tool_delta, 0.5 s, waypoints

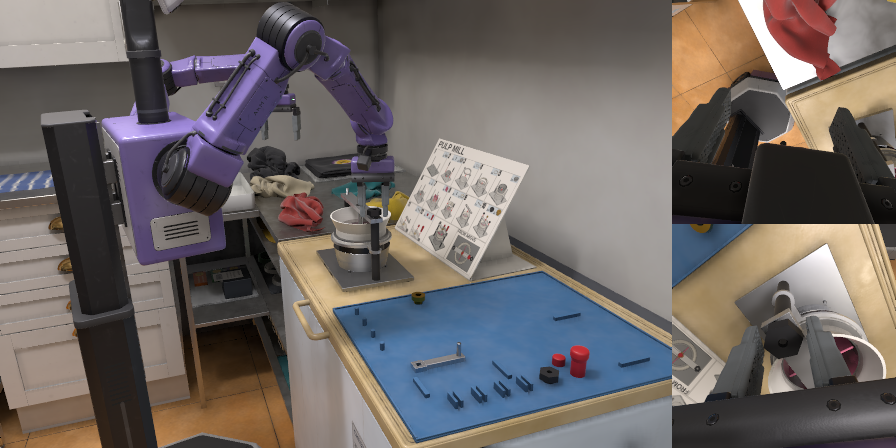R 70 382 1216, 0 100 0, -100 0 9, 41. L -179 276 1672, 0 100 0, 95 0 -31, 94. Base. Camera 567, -1 32 95, 100 5 0

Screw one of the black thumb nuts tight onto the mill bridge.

R500500500500500362500 L500500500 B500500500
